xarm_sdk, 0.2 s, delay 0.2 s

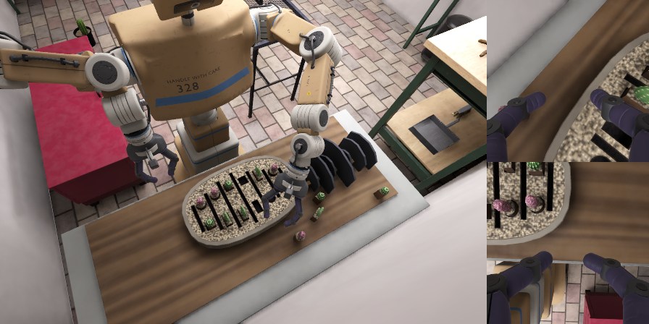R 367 -249 222, 24 0 -97, 0 -100 0, 31, tips 0 -24 146, 0 24 147. L 607 -2 142, 41 -51 -75, -77 -64 1, 45, tips 0 31 146, 0 -31 146. Base. Camera 725 -198 872, -40 23 -89, 46 89 3
right.set_servo_cartesian([366.8, -249.2, 222.5, -180.0, -14.2, 0.1])
right.set_gripper_position(208)
right.move_thumb(0.0, -23.9, 146.3)
right.move_index(0.0, 23.6, 147.0)
left.set_servo_cartesian([606.7, -2.1, 141.9, 179.3, -41.0, -49.8])
left.set_gripper_position(304)
left.move_thumb(0.0, 31.2, 146.3)
left.move_index(0.0, -30.5, 146.3)
base.move(0.0, 0.0, 0.0)

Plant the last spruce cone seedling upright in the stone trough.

right.set_gripper_position(209)
right.move_thumb(0.0, -23.4, 146.3)
right.move_index(0.0, 23.6, 146.9)
left.set_servo_cartesian([637.8, 27.3, 127.9, 179.7, -41.0, -33.3])
left.move_index(0.0, -30.3, 146.3)
